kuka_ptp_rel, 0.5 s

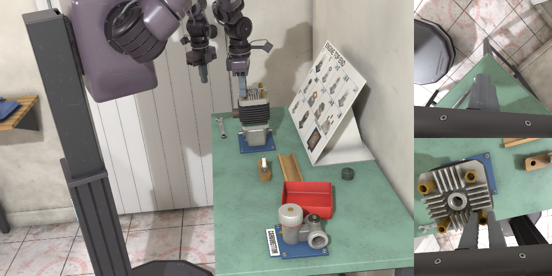R joints 125 1 -133 105 -42 24 -137, 428 -3 206, 0 0 -100, -54 -84 0, 12. L joints 107 63 -126 109 -68 0 -122, 427 321 151, 0 0 -100, 97 25 0, 0. Torso joints 810. Base. Camera -166 -1191 755, 31 83 -47, 91 -41 -11

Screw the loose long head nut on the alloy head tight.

R: PTP_REL {A1 -7.29, A2 5.42, A3 8.33, A4 -1.37, A5 -11.88, A6 -4.56, A7 49.53}
R: GRIP(0.1)
L: PTP_REL {A1 0.04, A2 0.04, A3 0.01, A4 0.14, A5 -0.04, A6 -0.06, A7 0.09}
L: GRIP(0.4)
